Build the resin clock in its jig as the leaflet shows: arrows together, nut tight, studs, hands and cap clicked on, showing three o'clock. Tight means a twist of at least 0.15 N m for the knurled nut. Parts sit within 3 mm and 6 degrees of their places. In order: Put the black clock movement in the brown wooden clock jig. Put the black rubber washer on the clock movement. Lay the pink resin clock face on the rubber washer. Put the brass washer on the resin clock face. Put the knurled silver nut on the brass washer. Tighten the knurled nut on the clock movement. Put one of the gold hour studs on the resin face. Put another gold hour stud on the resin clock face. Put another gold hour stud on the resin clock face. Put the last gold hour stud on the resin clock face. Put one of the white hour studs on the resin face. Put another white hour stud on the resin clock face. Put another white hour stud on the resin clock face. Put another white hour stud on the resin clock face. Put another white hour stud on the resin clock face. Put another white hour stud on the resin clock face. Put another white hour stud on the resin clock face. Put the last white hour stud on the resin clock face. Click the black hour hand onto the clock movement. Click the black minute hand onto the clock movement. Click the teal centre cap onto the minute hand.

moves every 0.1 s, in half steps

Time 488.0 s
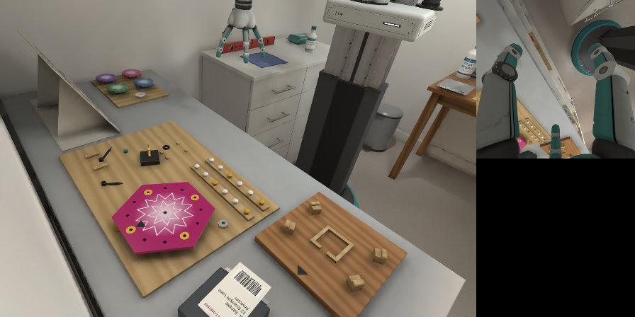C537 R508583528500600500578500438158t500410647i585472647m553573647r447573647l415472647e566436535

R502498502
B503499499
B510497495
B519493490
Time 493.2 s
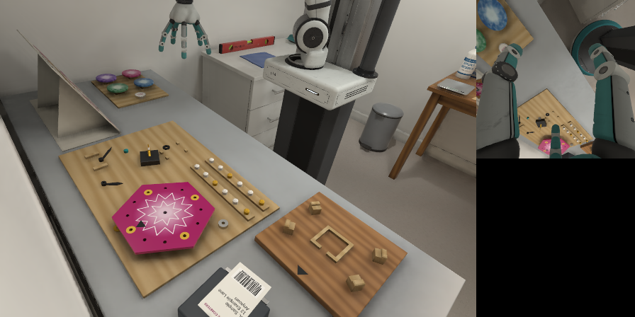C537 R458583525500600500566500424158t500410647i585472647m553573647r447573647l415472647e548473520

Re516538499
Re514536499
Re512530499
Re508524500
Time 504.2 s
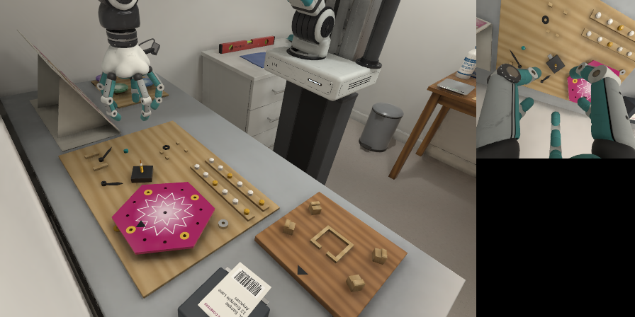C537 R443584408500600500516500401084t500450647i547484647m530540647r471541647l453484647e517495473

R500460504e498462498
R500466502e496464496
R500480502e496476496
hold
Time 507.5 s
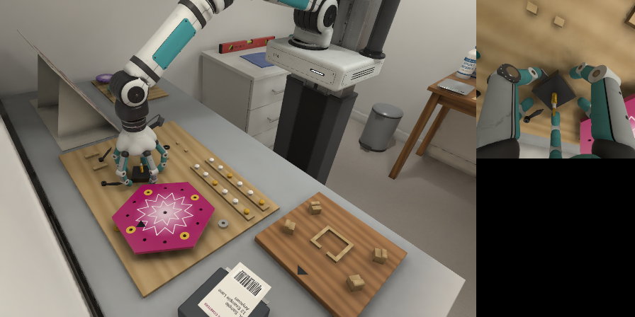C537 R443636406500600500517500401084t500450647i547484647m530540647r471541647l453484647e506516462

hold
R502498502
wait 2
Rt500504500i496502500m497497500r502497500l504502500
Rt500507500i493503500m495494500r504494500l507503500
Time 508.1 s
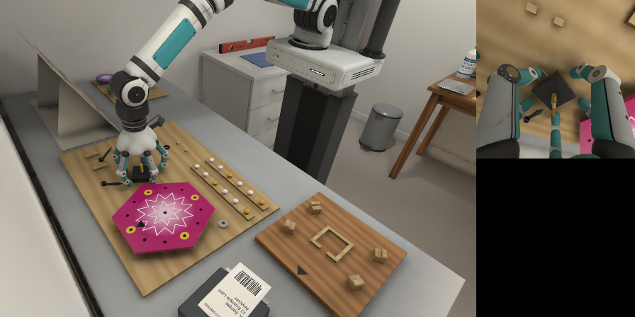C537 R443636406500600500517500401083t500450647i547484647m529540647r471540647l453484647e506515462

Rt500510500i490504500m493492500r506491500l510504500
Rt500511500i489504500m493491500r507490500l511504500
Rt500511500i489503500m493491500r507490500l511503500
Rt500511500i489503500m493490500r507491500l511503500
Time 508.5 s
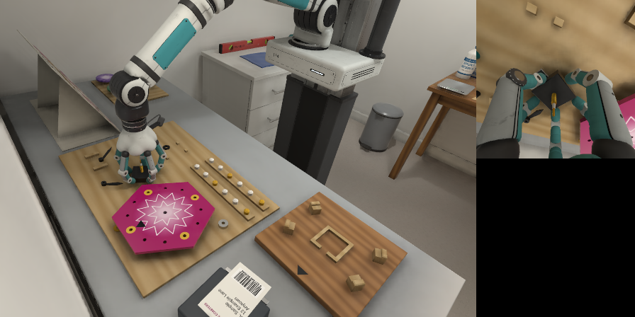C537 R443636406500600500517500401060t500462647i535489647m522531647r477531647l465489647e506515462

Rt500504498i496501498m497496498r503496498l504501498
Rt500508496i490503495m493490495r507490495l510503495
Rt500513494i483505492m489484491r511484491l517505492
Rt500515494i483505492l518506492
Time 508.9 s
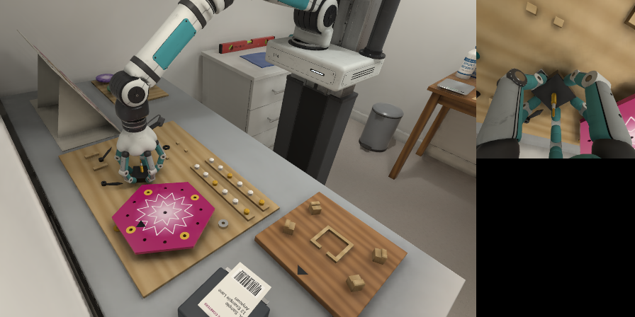C537 R443636406500600500517500401056t500462647i533489646m519529646r481529646l466489646e506515462

Rm493485494r507485494l517505493
Rt500514495m495485494
Rr506485494
hold
Ri484505494m495485494r505484494
R500490502
R500478502m496484494r504484494
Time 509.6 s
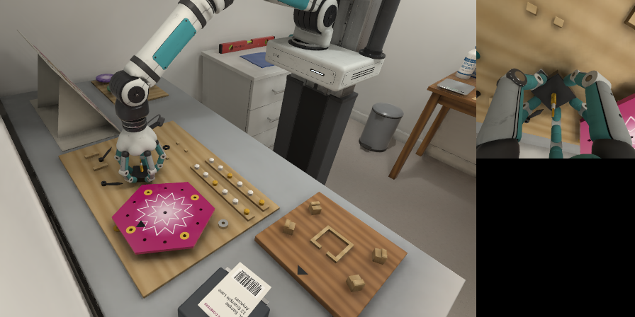C537 R443636406500600500517500401055t500462647i533489646m518529646r481529646l467489646e506515462

R506462500500498500500
R516446497500492500500
R535446490500482500500
R557464481500472500500m497484494r503483494
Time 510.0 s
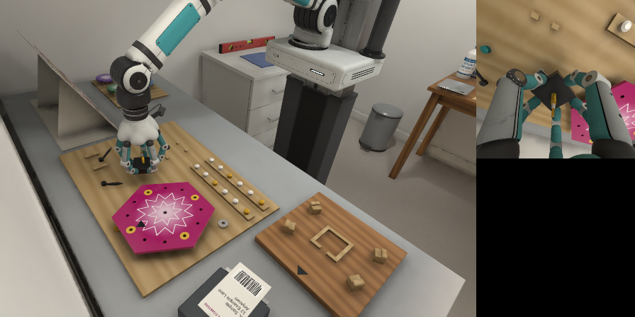C537 R446626405500600500523500403055t500462647i533489646m518529646r481529646l467489646e509507463

R574482472500466500500
R582492469500462500500
R586496469500458498500m498484494r503484494
R586496469500458498500
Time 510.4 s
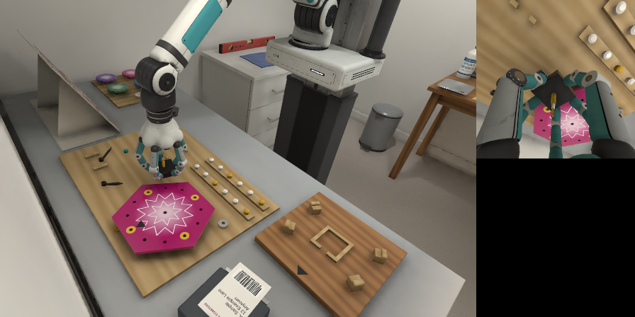C537 R463624398500600500549500413055t500462647i533489646m519528646r480528646l467489646e518500460

R586494467498458500500m499484495r502484495
R586494467498458500500
R586494469500458500500
R586496469500458500500
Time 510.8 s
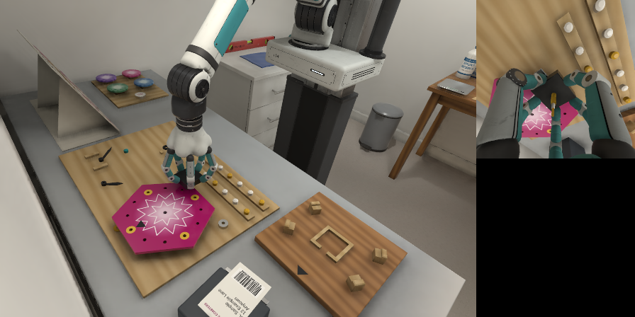C537 R482624390499600500573500432055t500462647i533489646m519528646r481528646l467489646e526496456

R586496469500460498500m500484495r501483495
R588494469500460498500
R588494469500458500500
R586496469498458500500
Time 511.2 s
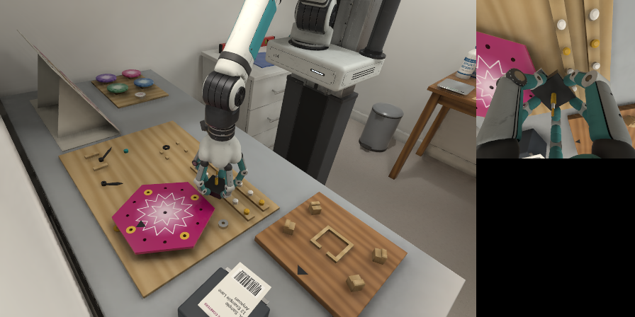C537 R500623383500600500591500458055t500462647i533489646m519528646r480528646l467489646e536493452

R586494467498458500500t500515494i483505493m501484495r500483495
R586494469500458500500
R586494469500458500500
R586496469500460498500
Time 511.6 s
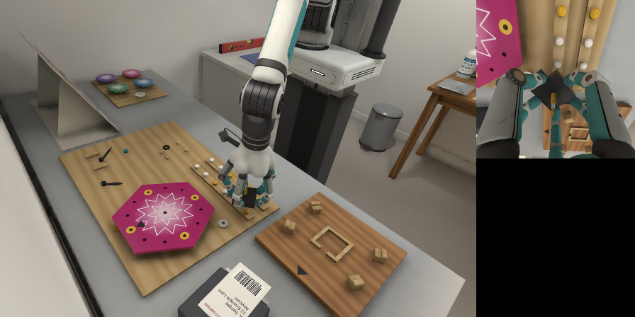C537 R519623376499600499599501488055t500462647i533488646m519528646r480528646l467489646e545492449

R586496469498460498500
R586496469498458500500
R586494467500458500500
R586494467500458500500
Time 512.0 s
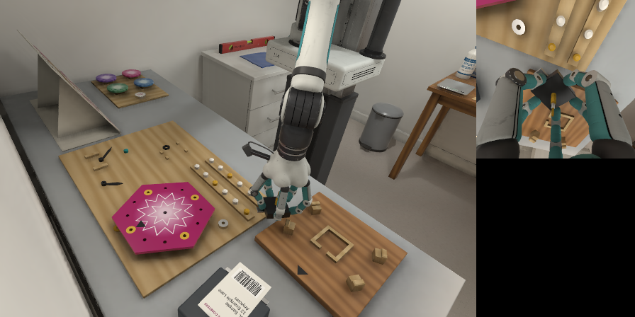C537 R537622368500600499598500518055t500462647i533488646m519528646r480528646l467489646e554494445

R586494469498460500500
R586494469498460500500
R584496469500458500500
R582496469500460500500
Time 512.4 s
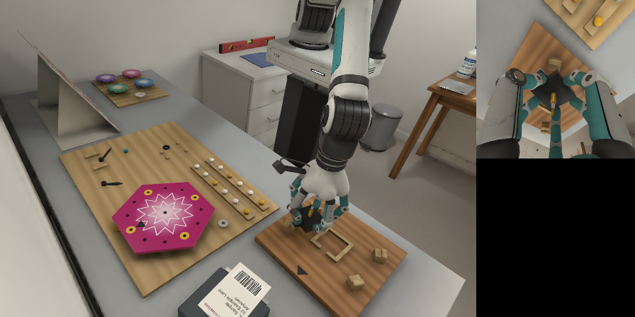C537 R556622361499600499588501547055t500462647i533488646m519528646r480528646l467489646e563496442

R573502474500464500500
R559512481498472500500t500516494r499484495l518505493
R537520488498482498500
R516524497
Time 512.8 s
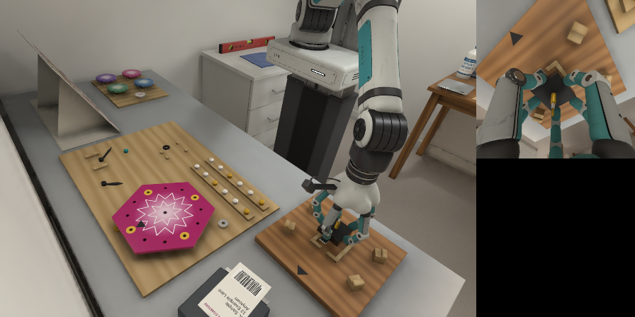C537 R569624356500600499576501565055t500462647i533488646m519528646r480528646l467489646e569501439

R504520500500498500500
hold
hold
hold
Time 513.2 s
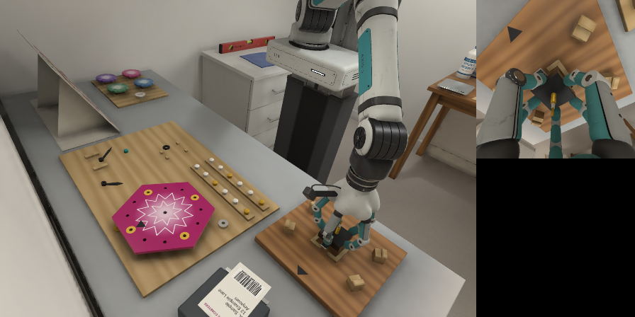C537 R569627355500600499575501566055t500462647i533488646m519528646r480528646l467489646e569503438

hold
R500508504
R500518504
R500522504
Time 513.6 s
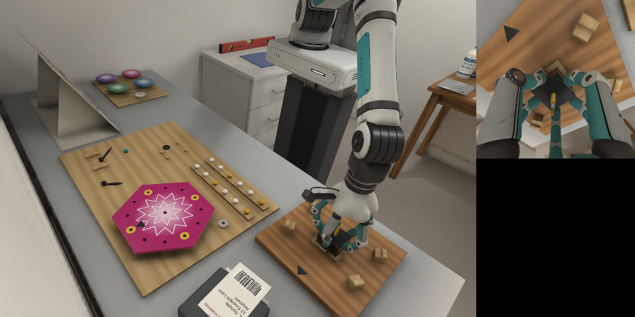C537 R569630355500600499575501566055t500462647i533488646m519528646r480528646l467489646e569505438

R500518502
R500514502
R500510502498500502500
hold
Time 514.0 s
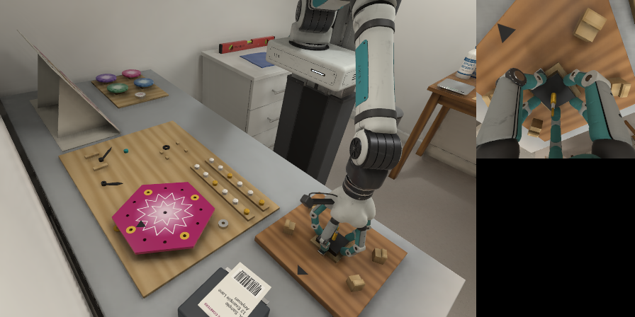C537 R569633355499600498575502566055t500462647i533488646m519528646r480528646l467488646e569507437

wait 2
R500500504t500508497i491503497m499493498r501493498l509502497
Rt500499500i499500500m500499500r500499500l501500500
Ri501500500m500501500r499500500l499500500
Rm501501500r499501500
Rt500500499i501500500r499501500
Ri501500500m502501500r499501500l499500500
Rt500496500i505499500m505504500r496505500l495499500
Rt500495500i508498500m507507501r493507501l492498500
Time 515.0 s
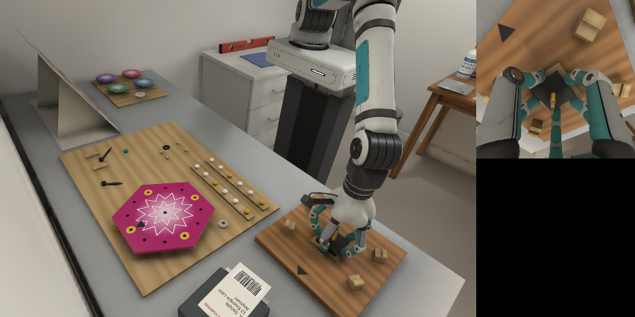C537 R569633355499600498575502566060t500458646i536487646m520530646r479530646l464487647e570507437

Ri509498500m508508501r492508501l491498500
Rt500499500i505499500m507507501r493507501l495499500
R500494502t500502500i501500500m506506501r495506501l499500500
R500484502t500502500i499501500m502502500r499502500l502501500
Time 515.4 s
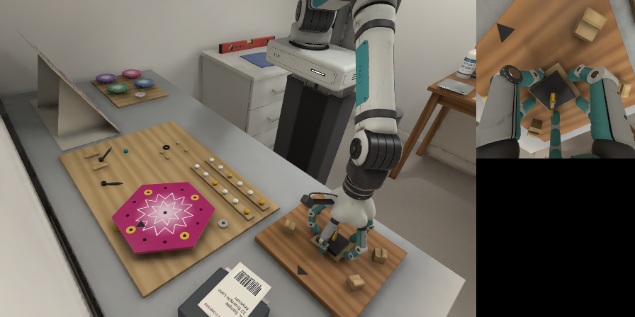C537 R569633355499600499575502566077t500455646i543486646m528538647r472538647l456486647e570507437

R500466502m498499500r502498500
R500448504m497497500
R500444504i499500500
R500454504
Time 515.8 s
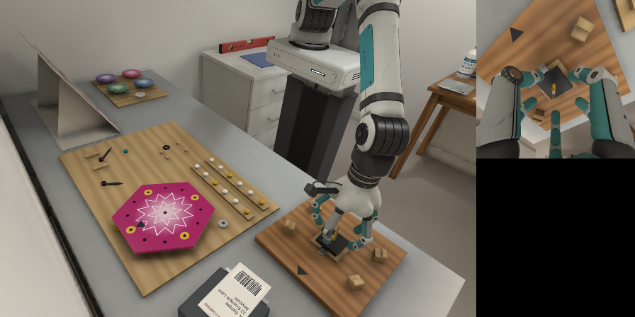C537 R569624355499600498575502566073t500456646i542487646m527536646r473536647l458486647e570501439

R500472502r501499500
hold
R500496502
hold
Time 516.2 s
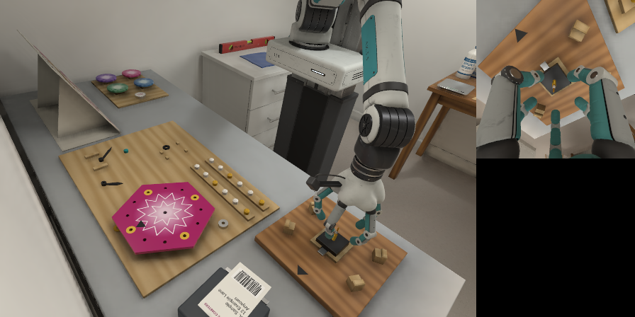C537 R569621355499600498575502566072t500456646i542486646m526535646r474536647l458487647e570499440

hold
Rt500498501i504499501m501502501r499502501l496499501
Rt500487504i518494503m508511503r492511503l484495502
Rt500474504i544486499m517524503r483524503l459487500
Rt500463500i555482489m520528500r480528500l438480485
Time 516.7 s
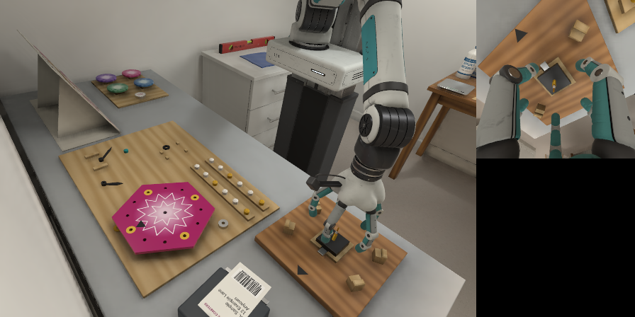C537 R569621355499600498575502566111t500437651i571477649m538552650r463552650l431478650e570499440

Rt500470497i544486486m519526497r481526497l448483481
Rt500482496i524492488
Rt500490497i513496491l487496490
Ri510497492m502503499r498503499
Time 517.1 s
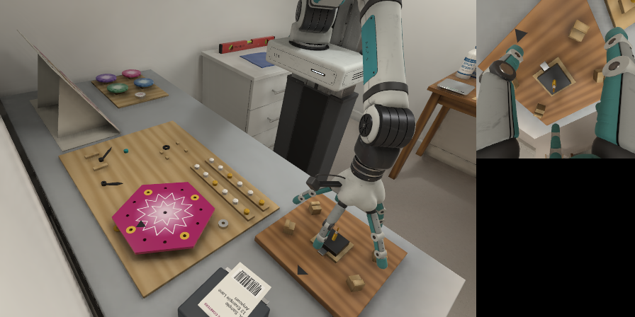C537 R569621355499600498575502566158t500411647i606466634m552572647r448572647l389464631e570499440

hold
Rt500501500i505498496
R498498504t500508501m498498500r502498500
R494498508t500511501m496495500r504495500
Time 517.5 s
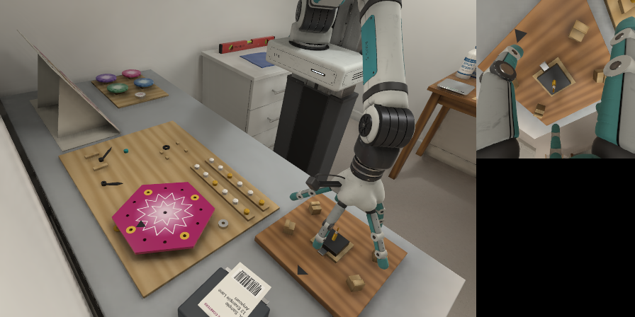C537 R569621356499600498575502566158t500414647i613463629m551571647r449571647l388464629e570499440

R487498513500504500500t500512500m494492500r505492500
R477498519500508498500t500509499m494492499r506492499
R468500528500510498500t500506499m494492499r506492499
R458500534500512500500t500505500m494492500r506492500
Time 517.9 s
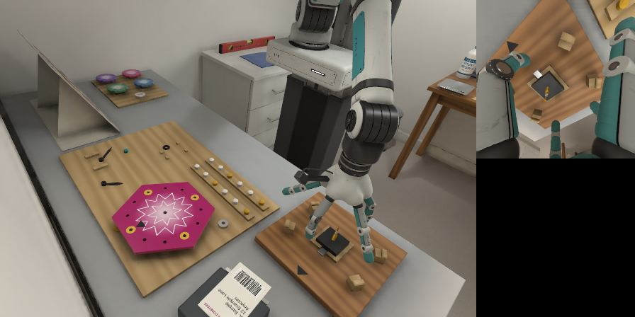C537 R563621360499600499579501561133t500426646i613463629m544560646r456560647l388464629e567497442

R452502539500514500500t500505500m494492500r506492500
R448502543500514500500t500505500m494491500r506491500
R445502545500516500500t500506500m493491500r507491500
R445502545500518500500t500507500m493490500r507491500
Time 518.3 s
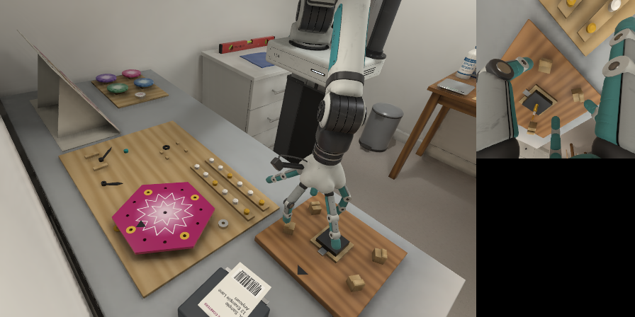C537 R552622369499600499586501552111t500433646i613463629m536550647r464550647l388464629e562492445

R444502543500516500500t500508500m493490500r507491500
R445502545500516500500t500508500m493490500r507490500
R445502545500516500500t500508500m493491500r507490500
R445502545500516500500t500508500m493491496r507490497
